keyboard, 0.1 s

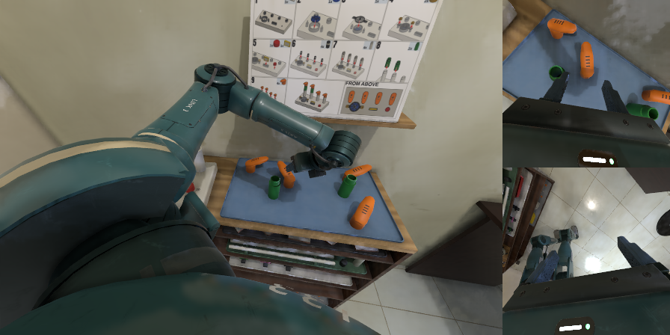R 427 271 -194, 0 100 0, 65 0 -76, 110. L 156 374 429, -15 77 62, 97 0 23, 62. Base. Head 49 41. Camera 528, 0 66 75, 100 0 0

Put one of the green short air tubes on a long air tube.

L> d23 f3 s4
